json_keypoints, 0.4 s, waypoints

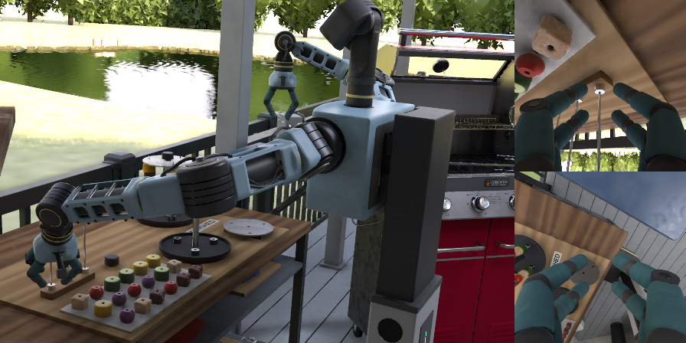R 443 -371 338, -1 0 -100, -88 -48 1, 27, tips 19 -22 131, 19 22 131, -19 22 131, -19 -22 131. L 512 492 79, 44 -32 -84, 58 81 -1, 27, tips 19 22 131, 19 -22 131, -19 -22 131, -19 22 131. Base. Camera -467 1403 639, 47 -85 -24, -87 -50 6
{"right": {"points": [443.9, -371.3, 458.5, 463.8, -360.0, 338.3, 422.6, -382.6, 338.6], "thumb": [18.6, -21.6, 131.3], "index": [18.6, 21.6, 131.3], "middle": [-18.6, 21.6, 131.3], "ring": [-18.6, -21.9, 131.3]}, "left": {"points": [459.7, 530.4, 180.2, 526.1, 511.4, 79.2, 498.5, 472.8, 79.4], "thumb": [18.6, 21.9, 131.3], "index": [18.6, -21.7, 130.8], "middle": [-18.6, -21.7, 130.8], "ring": [-18.6, 21.8, 130.8]}, "base": [0.0, 0.0, 0.000]}

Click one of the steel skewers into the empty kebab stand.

{"right": {"points": [443.1, -372.3, 458.0, 463.2, -361.0, 338.0, 421.6, -383.5, 338.1], "thumb": [18.6, -21.8, 131.3], "index": [18.6, 22.0, 131.3], "middle": [-18.6, 22.0, 131.3], "ring": [-18.6, -22.3, 131.3]}, "left": {"points": [461.9, 528.1, 177.1, 528.7, 509.6, 76.3, 501.4, 471.2, 76.3], "thumb": [18.6, 22.1, 131.3], "index": [18.6, -21.6, 131.4], "middle": [-18.6, -21.6, 131.4], "ring": [-18.6, 22.5, 131.4]}, "base": [0.0, -0.1, 0.000]}
